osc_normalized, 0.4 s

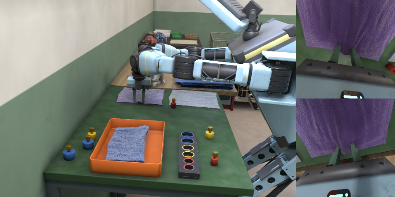R 643 -250 16, 1 7 -100, 100 5 1, 32. L 632 -27 16, 0 -7 -100, -100 -6 0, 32. Base. Camera 374 1363 530, 14 -93 -33, -99 -16 2

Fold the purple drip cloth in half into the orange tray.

[-0.007, -0.002, -0.007, 0.010, -0.004, 0.000, 0.54, 0.000, -0.001, 0.000, 0.000, 0.000, 0.000, 0.55, 0.000, 0.000, 0.000]
